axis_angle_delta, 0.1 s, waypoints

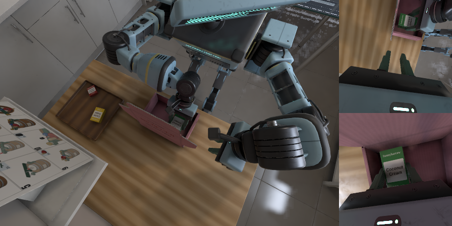R 508 50 57, 46 2 -89, 3 -100 -1, 55. L 557 212 226, 1 -35 -94, -100 0 -1, 27. Base. Camera 682 158 717, -28 -23 -93, -50 87 -6

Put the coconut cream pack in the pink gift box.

right position: 0.0 0.0 -1.2; rotation: -0.21 0.07 -0.97 2.0; gripper: 5.1
left position: 0.0 0.0 0.0; rotation: 0.62 0.71 -0.35 0.2; gripper: 2.6
base: 0.0 0.0 0.0
